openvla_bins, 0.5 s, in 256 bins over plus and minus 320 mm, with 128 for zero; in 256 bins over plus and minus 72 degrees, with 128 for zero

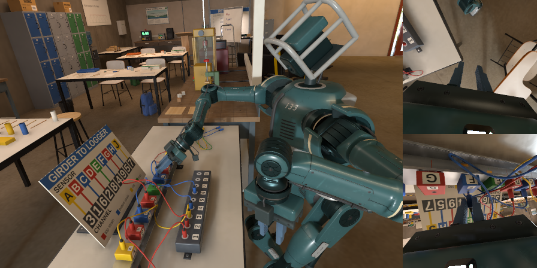R -172 142 995, -68 73 1, 39 38 -84, 13. L 159 224 553, 13 87 48, 74 24 -63, 29. Base. Camera 672, -6 -90 -42

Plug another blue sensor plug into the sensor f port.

129 134 131 128 128 128 1 128 128 128 128 128 128 66 128 128 128
